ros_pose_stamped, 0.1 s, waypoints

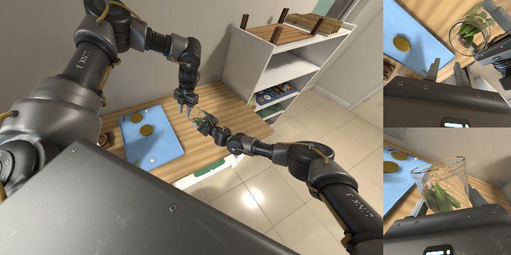R 581 211 147, 51 81 -29, 80 -32 51, 82. L 508 263 236, -17 5 -98, -14 -99 -3, 34. Base. Head 26 53. Camera 117 33 721, 54 26 -80, 43 -90 0
right_pose: {position: {x: 0.5808, y: 0.2109, z: 0.1470}, orientation: {x: -0.570, y: -0.567, z: -0.580, w: 0.132}}
right_gripper: {position: 0.0816}
left_pose: {position: {x: 0.5079, y: 0.2629, z: 0.2363}, orientation: {x: -0.994, y: 0.069, z: 0.087, w: 0.019}}
left_gripper: {position: 0.0344}
base: {forward: 0.0000, left: 0.0000, turn_left: 0.000}
head: {pan: 0.449, tilt: 0.934}

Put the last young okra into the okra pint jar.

right_pose: {position: {x: 0.5801, y: 0.2100, z: 0.1482}, orientation: {x: -0.570, y: -0.571, z: -0.577, w: 0.131}}
right_gripper: {position: 0.0701}
left_pose: {position: {x: 0.4821, y: 0.2820, z: 0.2162}, orientation: {x: -0.981, y: -0.152, z: 0.115, w: 0.035}}
left_gripper: {position: 0.0372}
head: {pan: 0.437, tilt: 0.923}
